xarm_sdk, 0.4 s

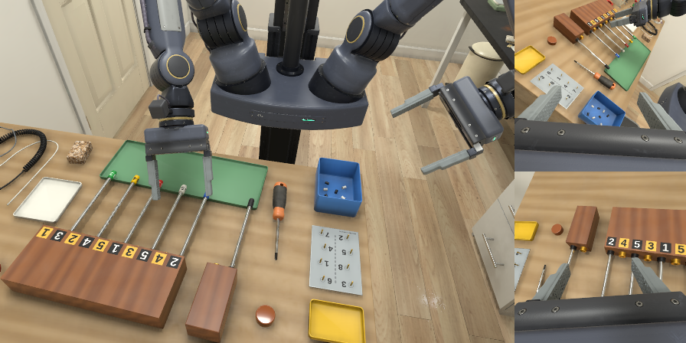R 567 -203 147, 67 17 -72, 14 -99 -10, 88. L 489 206 258, 12 -80 -59, -86 -38 34, 110. Camera 980 -55 639, -70 -2 -71, -8 100 5
right.set_servo_cartesian([567.0, -203.4, 147.1, -171.8, -43.2, 2.2])
right.set_gripper_position(680)
left.set_servo_cartesian([489.4, 205.8, 258.3, 149.8, -46.8, -43.1])
left.set_gripper_position(850)

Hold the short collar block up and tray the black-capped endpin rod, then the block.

right.set_servo_cartesian([628.5, -134.8, 113.1, -178.1, -48.2, -5.2])
left.set_servo_cartesian([489.6, 206.5, 258.1, 149.8, -46.9, -43.1])
